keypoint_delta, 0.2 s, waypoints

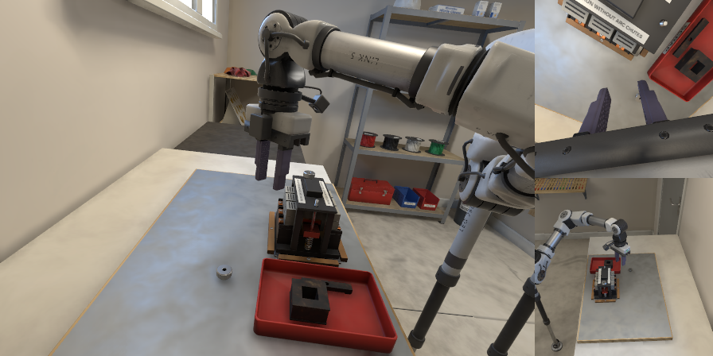R 24 184 454, 0 100 0, 67 0 -74, 38. Base. Camera 364, 4 38 93, 99 -10 0

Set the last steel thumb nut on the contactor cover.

R474515465484499478514500522
